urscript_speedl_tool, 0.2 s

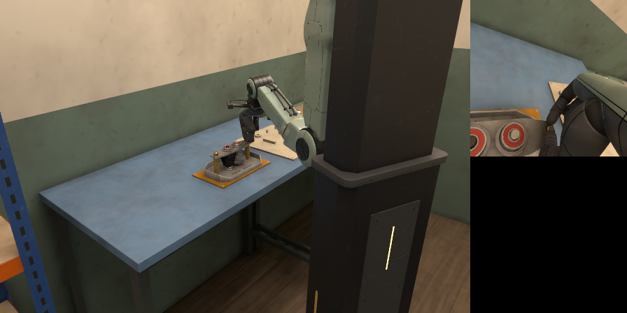R 34 516 1309, 0 100 0, -17 0 99, 3, tips 19 40 128, 24 71 131, 8 53 76, -13 51 68. Base. Camera 593, -1 40 91, 100 2 0

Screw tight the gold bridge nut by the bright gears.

speedl(in_tool([-0.002, -0.004, 0.000, 0.01, -0.01, 0.44]), a=5)
rq_move(255)
set_thumb([0.006, 0.001, 0.004])
set_index([0.000, 0.000, 0.000])
set_middle([0.000, 0.000, 0.000])
set_ring([0.000, 0.000, 0.000])
set_base([0.000, 0.000, 0.00])
